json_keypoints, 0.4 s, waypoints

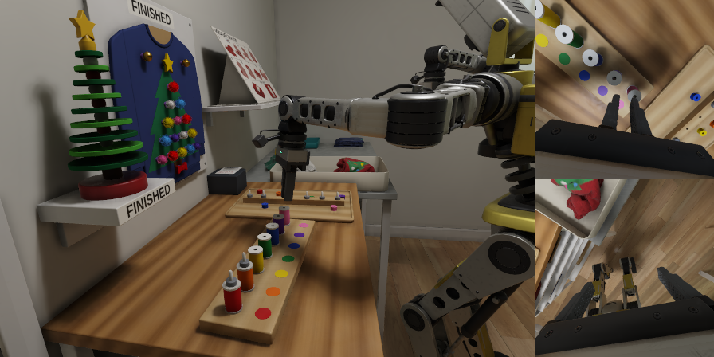R 307 -151 245, 0 0 -100, 0 -100 0, 110. L 288 546 111, 4 11 -99, 92 -39 0, 19. Base. Camera -279 989 356, 80 -54 -27, -58 -82 -5
{"right": {"points": [306.5, -150.6, 364.9, 306.6, -85.6, 244.9, 306.6, -215.6, 244.9]}, "left": {"points": [282.7, 532.5, 230.3, 305.9, 538.6, 111.1, 270.3, 553.8, 111.2]}, "base": [0.0, 0.0, 0.000]}

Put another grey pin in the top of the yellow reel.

{"right": {"points": [306.4, -150.7, 364.8, 306.5, -85.6, 244.8, 306.5, -215.6, 244.8]}, "left": {"points": [363.8, 413.7, 209.7, 387.7, 417.8, 90.6, 353.4, 435.9, 90.6]}, "base": [-0.1, 0.0, 0.000]}
